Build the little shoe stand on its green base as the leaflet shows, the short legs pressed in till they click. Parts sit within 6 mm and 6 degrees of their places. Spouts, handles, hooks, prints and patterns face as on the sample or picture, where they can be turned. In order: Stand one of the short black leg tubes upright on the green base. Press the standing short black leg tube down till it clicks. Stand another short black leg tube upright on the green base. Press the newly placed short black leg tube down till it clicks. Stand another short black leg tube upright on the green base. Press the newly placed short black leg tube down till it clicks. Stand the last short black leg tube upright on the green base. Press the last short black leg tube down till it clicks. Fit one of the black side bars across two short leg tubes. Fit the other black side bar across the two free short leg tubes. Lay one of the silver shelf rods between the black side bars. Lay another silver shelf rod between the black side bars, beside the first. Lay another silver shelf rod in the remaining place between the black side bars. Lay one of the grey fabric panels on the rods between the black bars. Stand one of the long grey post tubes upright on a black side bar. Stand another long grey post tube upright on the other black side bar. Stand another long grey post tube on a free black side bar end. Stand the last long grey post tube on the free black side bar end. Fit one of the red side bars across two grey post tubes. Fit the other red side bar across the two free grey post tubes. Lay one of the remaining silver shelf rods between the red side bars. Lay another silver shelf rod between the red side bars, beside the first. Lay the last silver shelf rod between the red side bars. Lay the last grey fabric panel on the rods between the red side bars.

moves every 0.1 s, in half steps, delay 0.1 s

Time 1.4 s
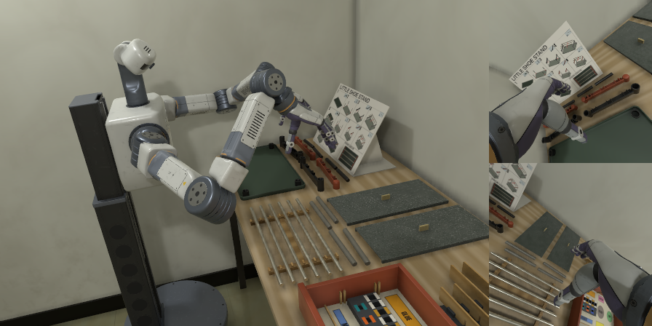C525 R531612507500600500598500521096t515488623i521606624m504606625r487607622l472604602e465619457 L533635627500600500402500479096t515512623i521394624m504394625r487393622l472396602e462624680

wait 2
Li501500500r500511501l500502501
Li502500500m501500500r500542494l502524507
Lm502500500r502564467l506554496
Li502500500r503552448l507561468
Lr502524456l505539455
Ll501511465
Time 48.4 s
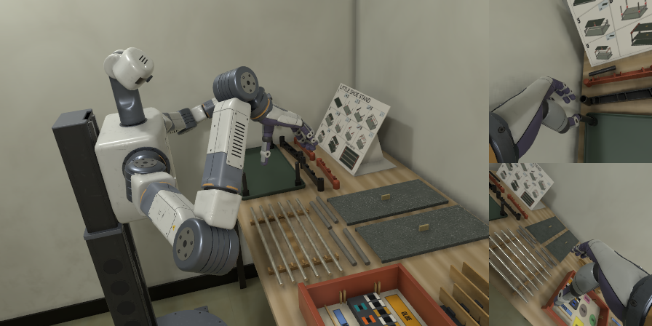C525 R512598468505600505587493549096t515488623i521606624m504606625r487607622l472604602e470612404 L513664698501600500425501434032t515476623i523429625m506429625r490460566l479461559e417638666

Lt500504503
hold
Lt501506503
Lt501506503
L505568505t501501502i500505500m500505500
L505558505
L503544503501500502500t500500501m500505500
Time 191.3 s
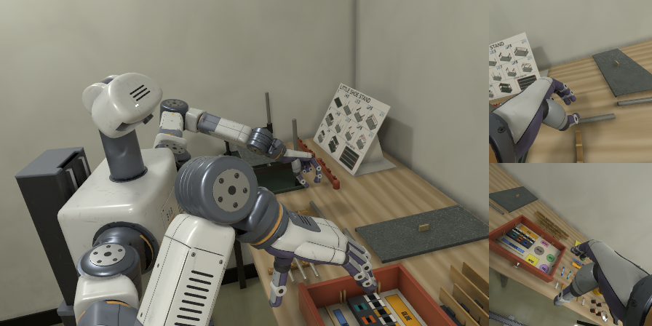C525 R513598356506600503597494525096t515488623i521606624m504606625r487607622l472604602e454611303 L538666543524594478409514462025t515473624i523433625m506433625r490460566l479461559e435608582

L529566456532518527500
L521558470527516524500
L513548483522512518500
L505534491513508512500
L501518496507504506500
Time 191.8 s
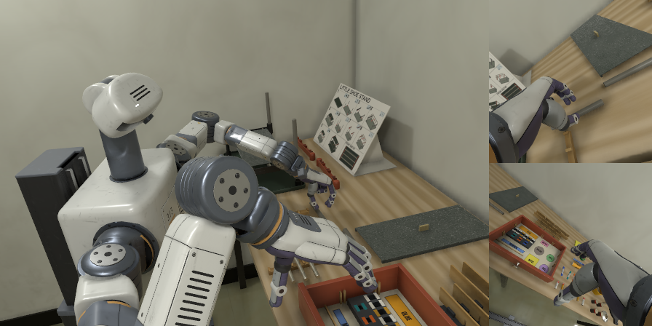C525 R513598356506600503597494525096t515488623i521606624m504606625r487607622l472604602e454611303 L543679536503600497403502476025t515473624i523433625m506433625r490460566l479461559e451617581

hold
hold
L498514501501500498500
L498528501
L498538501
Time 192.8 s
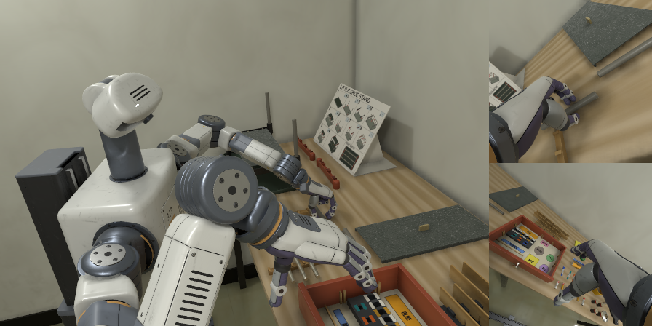C525 R513598356506600503597494525096t515488623i521606624m504606625r487607622l472604602e454611303 L543690536500600500402501478025t515473624i523433625m506433625r490460566l479461559e454620580

hold
hold
Lt500495500i500504500m500505500
hold
Li500505500m500505500
Lt500495500i500505500m500505500
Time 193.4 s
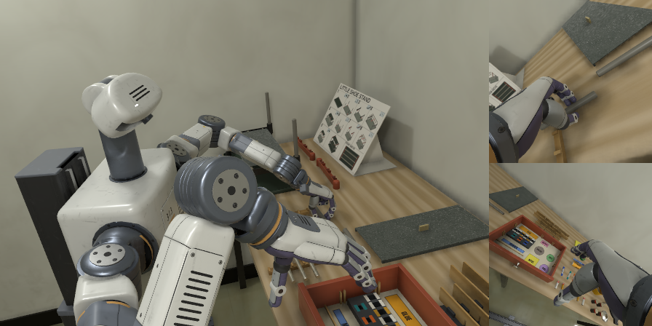C525 R513598356506600503597494525096t515488623i521606624m504606625r487607622l472604602e454611303 L543690536500600500402500478019t515470624i523436625m506437625r490460566l479461559e454620580

Lt500495500i500505500m500505500
Lt500495500i500505500m500505500
Lt500499500i500505500m500501500
Lt501494498i500502499m500503498
Lt501487496i499504498m500505497r500500498l500500498
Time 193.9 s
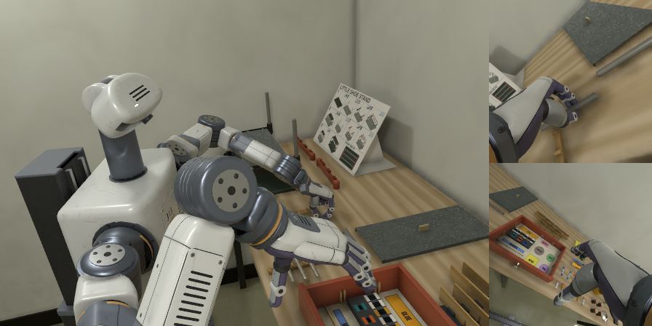C525 R513598356506600503597494525096t515488623i521606624m504606625r487607622l472604602e454611303 L543690536500600500402501478013t515469625i524442626m506441626r490460566l479461559e454620580

Lt502480493i499506497m499508496r500500497
L500502500i499507497l501500497
L500500500i499508497m499508496r500500497
L500492500r500500497l501499498
L500480500l501499498
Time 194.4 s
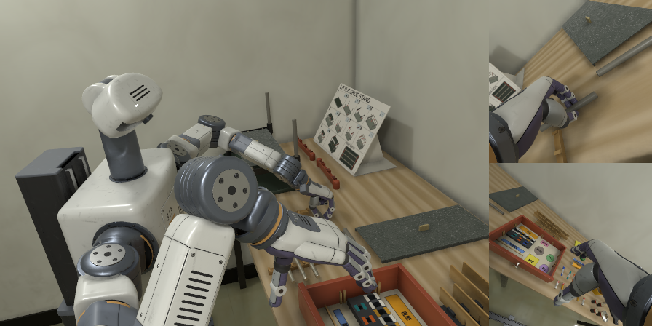C525 R513598356506600503597494525096t515488623i521606624m504606625r487607622l472604602e454611303 L543690536500600500402500478010t515467624i524441625m506442625r490460562l479461556e454620580

L497458503494498498500r500500497l500500498
L492438508484494498500l500500498
L481416517472490494500
L466402526465488492500r500499498l500499498
L452392539460488489500
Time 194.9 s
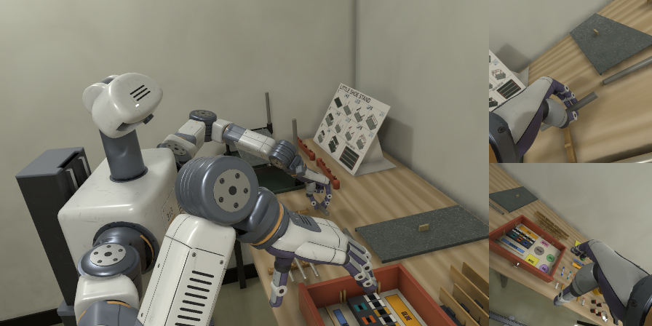C525 R513598356506600503597494525096t515488623i521606624m504606625r487607622l472604602e454611303 L539674538504599485404500472010t515467624i524441625m506441625r490460559l479460553e443612582

L440392546458488488500e369434499
L434398550458488488500i498508497r500499499l500499499
L435410548460490489500
L437424547463492490500
L437430549464492488500r499499499e394492469
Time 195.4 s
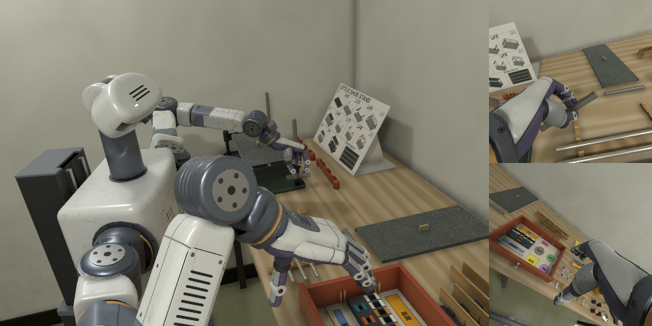C525 R513598356506600503597494525096t515488623i521606624m504606625r487607622l472604602e454611303 L524650548517587454407499464010t515467624i523441625m506442625r490458557l478458551e413599578

L433432554462494487500e395520467
L426432558459494484500e398546464
L420434565457496484500
L417438566457498484500e428584461
L414446570457502482500e449608467
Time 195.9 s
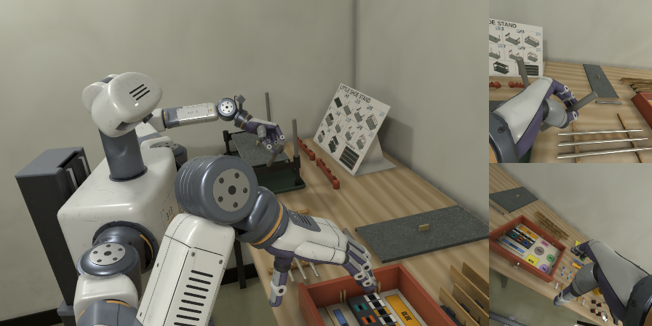C525 R513598356506600503597494525096t515488623i521606624m504606625r487607622l472604602e453611303 L508634560529567432409498460010t515467624i523441625m506442625r490458556l478458551e393605571

L413452574455504481500e474626472
L412462579451508480500e498630477
L413476582450512480500e525624484
L421498578449514482500e536602489
L434518567454516485500e540572497
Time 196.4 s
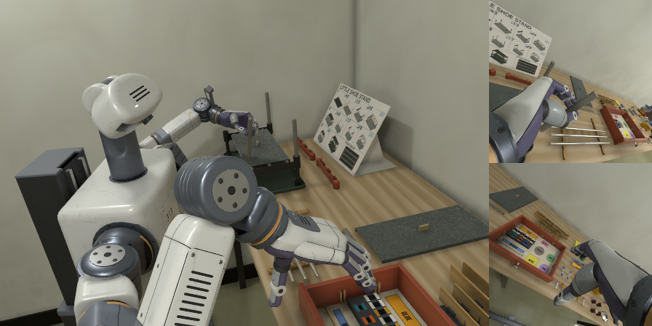C525 R513598356506600503597494525096t515488623i521606624m504606625r487607622l472604602e454612303 L487623578534529410406500465010t515467624i523441625m506442625r490458556l478458551e387635564

L455534550462516487500e539554500
L475542530473516493500e539544500
L489538516483512495500e529530502
hold
L500506500
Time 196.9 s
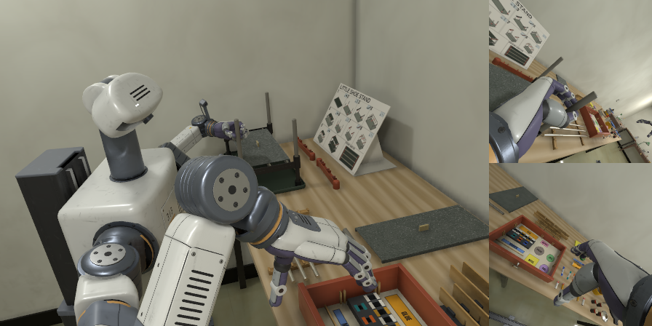C525 R513598356506600503597494525096t515488623i521606624m504606625r487607622l472604602e454611303 L478630587525502403403501475010t515467624i523441625m506442625r490458556l478458551e396649563

hold
Lt501483495m500508497r500499499
L500502500
L502508501498500499500
L504514501
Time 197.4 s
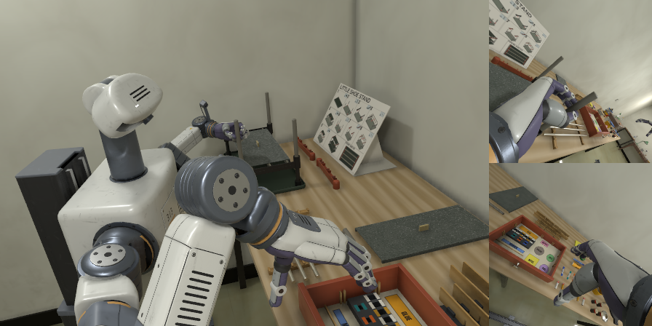C525 R513598356506600503597494525096t515488623i521606624m504606625r487607622l472604602e454612303 L478631587524502403403501476011t515467624i523441625m507441625r490457556l478458551e396649563

L504518501
L502516501
L500514500
L498510499
hold
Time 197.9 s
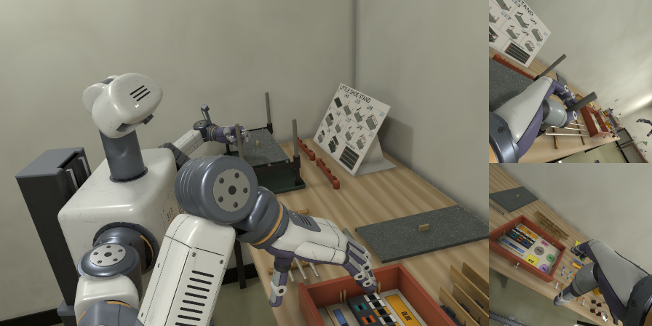C525 R513598356506600503597494525096t515488623i521606624m504606625r487607622l472604602e454612303 L478634587524501403403501476011t515467624i523441625m507441625r490457556l478458551e397651563

hold
hold
L502510501t503472488i498514494m499514493r500500501
L502518501t506458477i496521490m498521488
L500526500t506456474i496523489m498522487
L500532500t504456474i493523489m497523487
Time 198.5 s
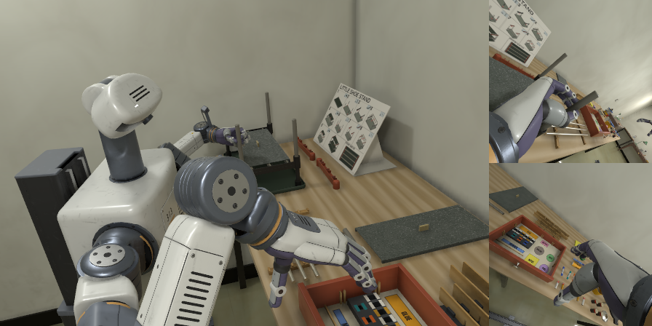C525 R513598355506600503597494525096t515488623i521606624m504606625r487607622l472604602e454612303 L478636587524501403403501476009t518467624i529443625m507442625r490457557l478458551e397651562

L501534502r500500499
L501534502t502457475
L499526502i495525488
hold
L499506502e503506497
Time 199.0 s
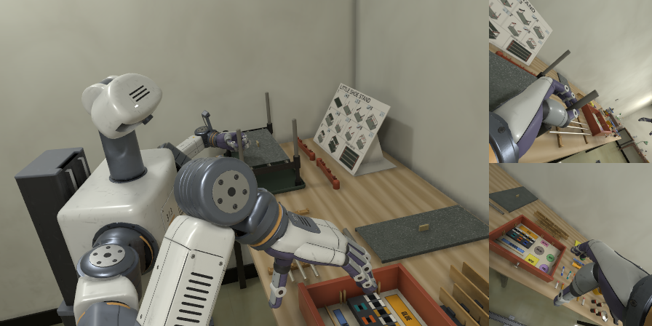C525 R513598356506600503597494525096t515488623i521606624m504606625r487607622l472604602e454612303 L478640587524501403403502476009t518465624i524441625m507442625r490457556l478458551e397653562

L499500502
L499498502
hold
hold
Lt500466483i497518492m498518491
L499498502t500488496i499506498m499506497
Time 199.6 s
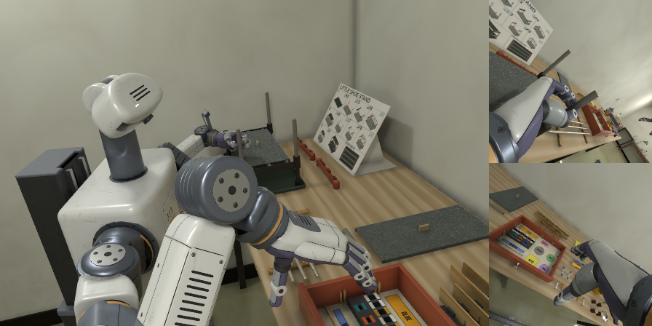C525 R513598356506600503597494525096t515488623i521606624m504606625r487607622l472604602e454612303 L478639587524501403403501476009t517465624i524442625m507442625r490457556l478458551e397653561

Lt500501500i500499500m501499500
L500496500t500503500i499497500m502497500
Lt500504500i500495500m501495500
Lt500510500i500488500m500489500r500500503l501502502
Lt499508500i500491500m499491500r500501504l501503503
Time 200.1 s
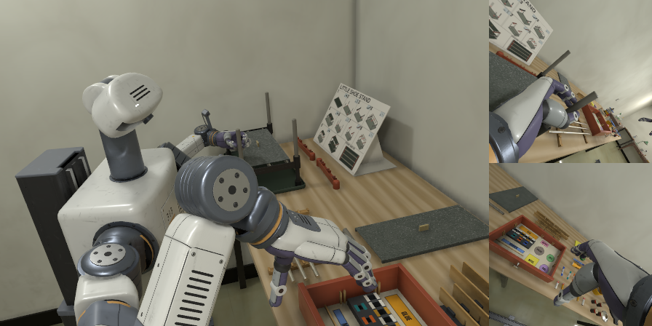C525 R513598356506600503597494525096t515488623i521606624m504606625r487607622l472604602e454611303 L478639587524501403403501476016t516469624i524439625m507439626r490457556l478458551e397653562

Lt499505500i500495500m499495500r500502507l500502505
Lt499500500
L498498506t499494499i499502500m500503499r500501506l500500505
L495494517t501483496i499507498m500508497r500500502l501500502
L494490529499498502500t500493499i499503500m500504499r500500502l501500502
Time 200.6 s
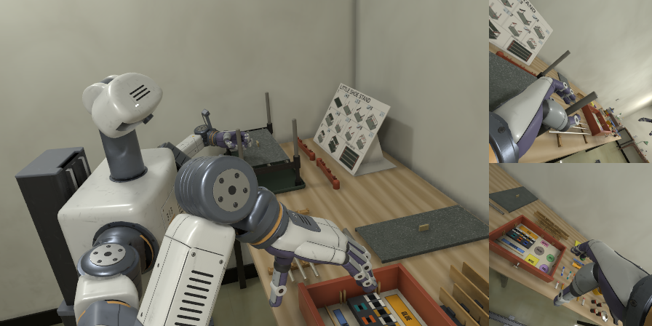C525 R513598356506600503597494525096t515488623i521606624m504606625r487607622l472604602e454611303 L478639588524501403403501476027t515474624i524431625m506432625r490460565l478461558e398652562

L491486539500498506500t501484495i499508498m500508497r500500498l501499499
L495480542502494515500t499508502i501498501m500497501r500500501l500500501
L503474540505490526500m500496502
L522470527508488539500
L548464505511490549500m500498501
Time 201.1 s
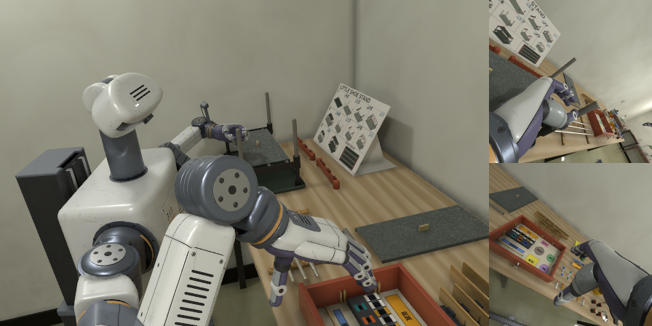C525 R513598356506600503597494525096t515488623i521606624m504606625r487607622l472604602e454611303 L477635596528505404404492472019t515468623i524434625m506435624r490459565l479461559e399645567

L575466475517496550500
L598470444522500550500
L607482422526506542500
L606492409526510534500e550450530
L601502403526514526500e555464526
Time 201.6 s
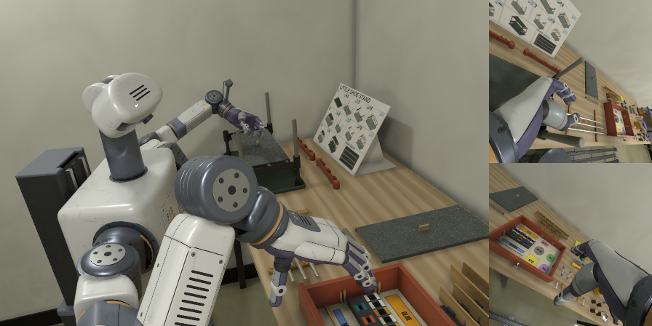C525 R513598356506600503597494525096t515488623i521606624m504606625r487607622l472604602e454611303 L495628589524530408415460465025t515473624i524433625m506433625r490459566l478461559e402627574

L596508400528516520500e560468523
L591514394529518514500e564464522
L588520391530518510500e569466519
L584526390531518507500e581474516
L581528387532520503500e584472513
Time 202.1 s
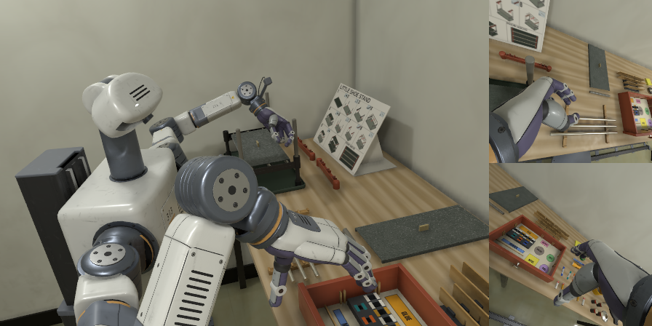C525 R513598356506600503597494525096t515488623i521606624m504606625r487607622l472604602e454612303 L521633562503556417418454466025t515473624i524433625m506433625r490459566l478461559e422617581

L576534388533520501500
L573540387534520499500
L568542388534520497500
L567546386537520494500
L562552386538520492500
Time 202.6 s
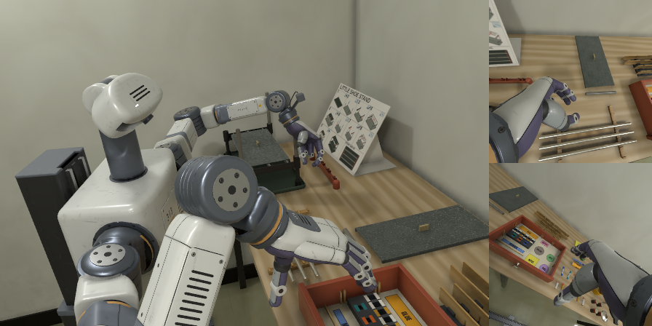C525 R513598356506600503597494525096t515488623i521606624m504606625r487607622l472604602e454612303 L537642538490576435413462469025t515473624i524433625m506433625r490459566l478461559e441611582

L561558384540520490500
L556562387541518488500e619478460
L552566388541518486500e622484450
L547570390542518483500e618488441
L542580393544518483500
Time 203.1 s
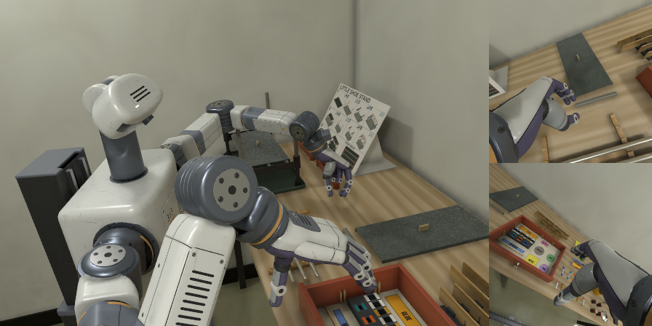C525 R513598356506600503597494525096t515488623i521606624m504606625r487607622l472604602e454612303 L553658509489595470405481475025t515473624i524433625m506433625r490459566l478461559e476607572

L537582404542516483500
L530578421535514485500
L518572443524510488500
L510562465512504493500
L505544483
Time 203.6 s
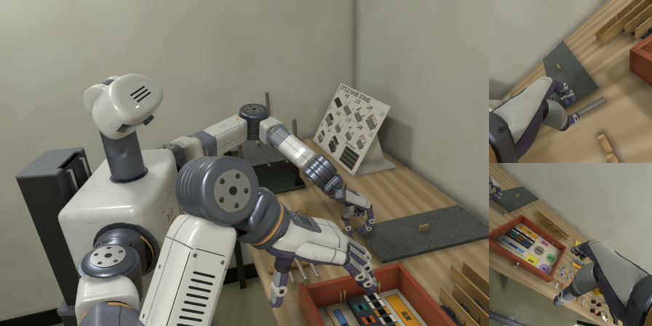C525 R513598356505600503597494525096t515488623i521606624m504606625r487607622l472604602e454612303 L561678490499600500401499484025t515473624i524433625m506433625r490459566l478461559e497611556

L504524495
hold
hold
hold
L501504488
L502512478499500498500
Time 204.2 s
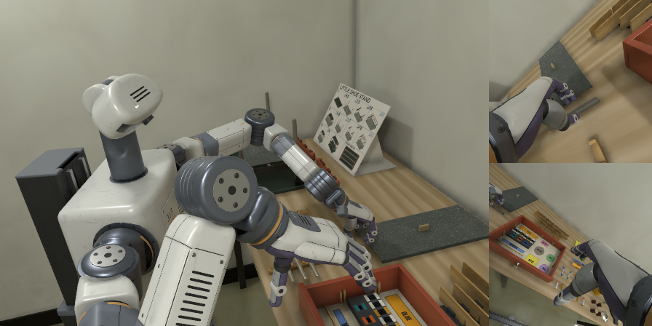C525 R513598356506600503597494525096t515488623i521606624m504606625r487607622l472604602e454612303 L562682488499600500401499483025t515473624i524433625m506433625r490459566l478461559e498612555

L503518480
L503522490500500500500
L501526498
L498528499
L499524502
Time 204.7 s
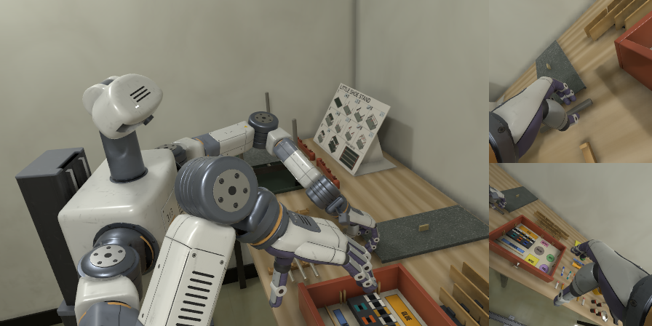C525 R513598356506600503597494525096t515488623i521606624m504606625r487607622l472604602e454612303 L562687485500600500401500483025t515473624i524433625m506433625r490459566l478461559e500615552

L500518500
L500510500
hold
hold
hold
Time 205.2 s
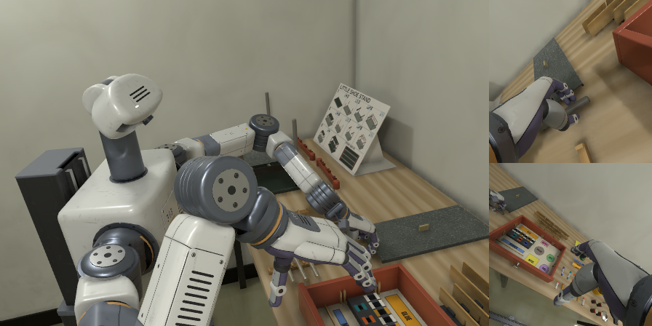C525 R513598356506600503597494525096t515488623i521606624m504606625r487607622l472604602e454612303 L562690485500600500401500483025t515473624i524433625m506433625r490459566l478461559e500616552

Lt500495500i500504500m500505500
hold
Li500505500m500505500
Lt500496500i500505500m500505500
Lt500496500i500505500m500505500
Lt500496500i500505500m500505500
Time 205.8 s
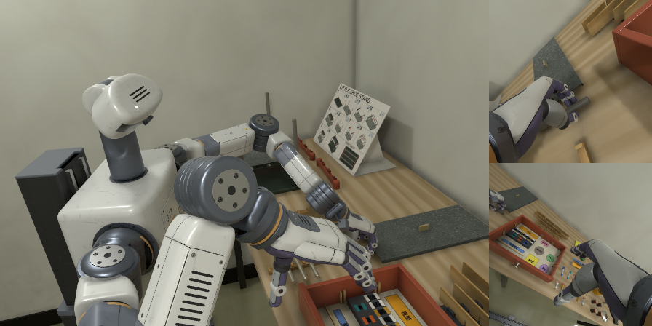C525 R513598356506600503597494525096t515488623i521606624m504606625r487607622l472604602e454612303 L562690485500600500401500483015t515469624i524438625m506439625r490459566l478461559e500616552

Lt500500499i500505500m500500499
Lt500495499i499502500m500502499
Lt501488496i498504498m500505497r500500498l500500499
L500502500t502481495i498506497m499508497r500500497l501500497
Lt502481494i499507497m499508497
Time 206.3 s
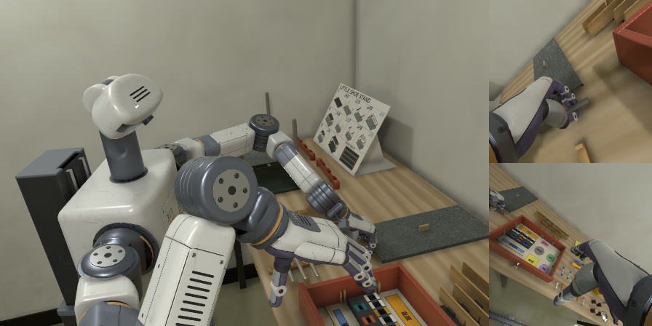C525 R513598356506600503597494525096t515488623i521606624m504606625r487607622l472604602e454612303 L562690485500600500401500483012t515469624i524442626m506441625r490459566l478461559e500616552

Li499508497r500500497l501499497
L502496501t502483494m500509496r500500497l501499498
L500486500l501499498
L500470500r500500497l500500498
L499448502
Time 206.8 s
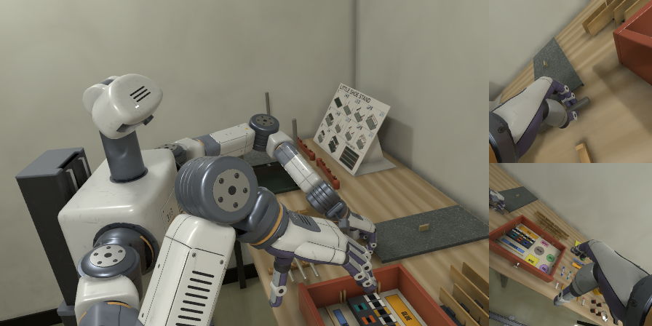C525 R513598356506600503597494525096t515488623i521606624m504606625r487607622l472604602e454612303 L562689485500600500401500483010t515467624i524442625m506441625r490459561l479460555e500616552

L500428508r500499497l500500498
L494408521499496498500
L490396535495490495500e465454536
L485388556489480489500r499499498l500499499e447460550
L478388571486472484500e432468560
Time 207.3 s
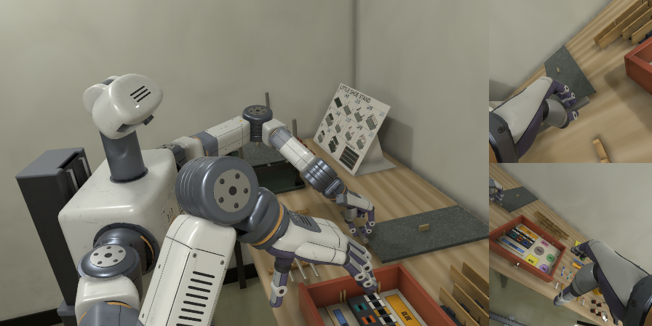C525 R513598356505600503597494525096t515488623i521606624m504606625r487607622l472604602e454611303 L561668490503600498402502479010t515467624i524442625m507441625r490459558l479460552e493606559

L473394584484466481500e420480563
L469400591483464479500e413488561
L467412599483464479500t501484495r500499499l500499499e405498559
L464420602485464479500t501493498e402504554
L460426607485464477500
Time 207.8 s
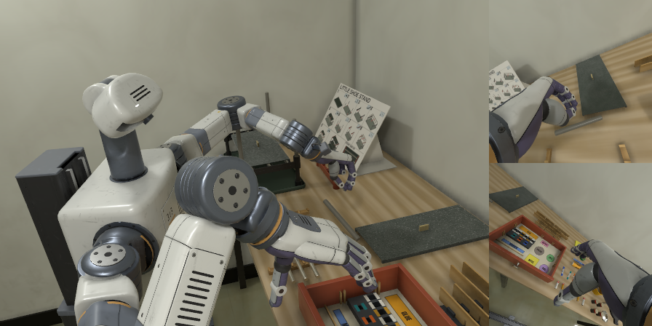C525 R513598356506600503597494525096t515488623i521606624m504606625r487607622l472604602e454612303 L555645509521597488412513453000t516456621i523447623m506448622r490458556l478459551e475603572

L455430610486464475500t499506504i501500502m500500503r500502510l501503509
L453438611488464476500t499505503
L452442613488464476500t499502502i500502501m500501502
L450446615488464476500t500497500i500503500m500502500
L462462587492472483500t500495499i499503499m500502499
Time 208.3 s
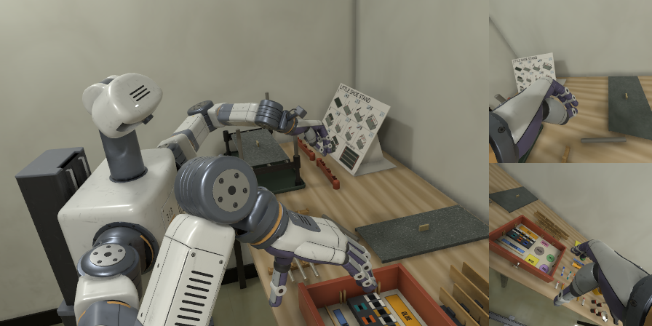C525 R513598356506600503597494525096t515488623i521606624m504606625r487607622l472604602e454612303 L545628536544589487435522427000t515460624i524447625m506448625r490459565l479461559e449609581

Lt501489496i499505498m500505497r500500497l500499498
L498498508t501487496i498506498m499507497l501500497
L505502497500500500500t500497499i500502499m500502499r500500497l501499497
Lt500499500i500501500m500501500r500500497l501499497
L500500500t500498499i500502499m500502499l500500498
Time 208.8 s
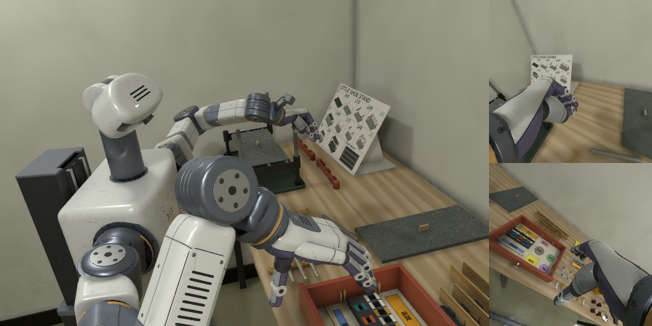C525 R513598356505600503597494525096t515488623i521606624m504606625r487607622l472604602e454612303 L540623547552585490446524419000t515457624i523449625m506450625r490459563l479461557e439612582

Lr500499498l500499498
L504494495501496502500t500498499i499501499m500501499
L512482485502488507500t500504500i500494500m500494500r500500502l500500501
L526482468505478514500t500512501i501488501m500486501r500502503l500501504
L542498445507470521500t500515501i500485501m500484501r500502504
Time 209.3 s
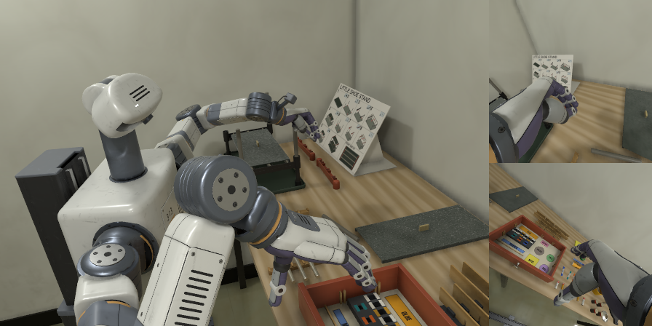C525 R513598356506600503597494525096t515488623i521606624m504606625r487607622l472604602e454612303 L541621546550586493450523417000t515460624i524446625m506447625r490459561l479460555e448608581

L553528428507472527500r500501503l500501504
L556560418506484533500m500495500l500500502
L548586424503498534500r500499502
L538602436502514532500
L527612447503526528500e544514475
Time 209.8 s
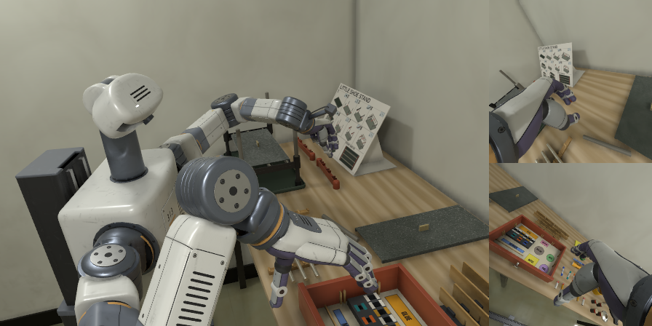C525 R513598356505600503597494525096t515488623i521606624m504606625r487607622l472604602e454612303 L553633529528596503456515411025t515473625i524433626m506433625r490460566l478461560e479602570

L519620455501538525500
L513622462502544523500
L508624471502548521500
L504618478503548518500
L500604485503544513500
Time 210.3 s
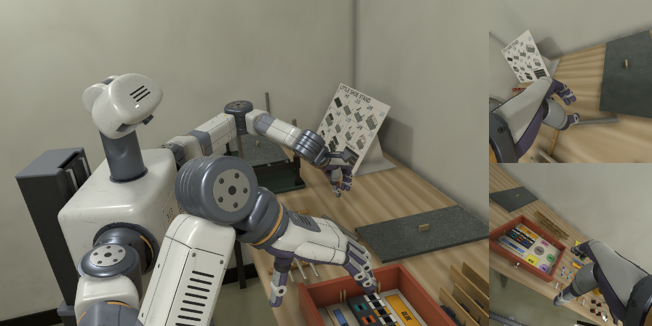C525 R513598356506600503597494525096t515488623i521606624m504606625r487607622l472604602e454612303 L556663519507600499427505432026t515473625i524433626m506433625r490460566l478461560e483610568

L498590491501536511500
L499568496500526506500
L501548498501518504500
L501524498
hold
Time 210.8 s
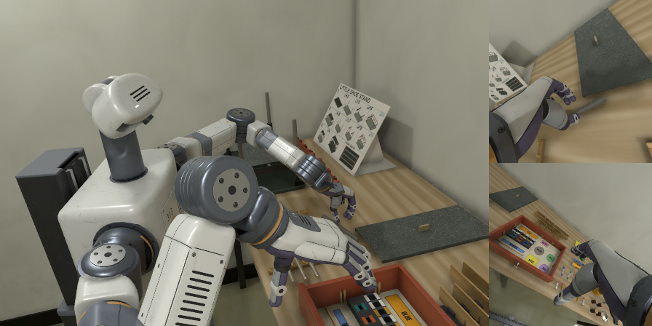C525 R513598356506600503597494525096t515488623i521606624m504606625r487607622l472604602e454612303 L556681517500600500413500451026t515473625i524433626m506433625r490460566l478461560e482614568

hold
hold
L499514504
L498530506501500498500e500504500
L499538504
L500532500
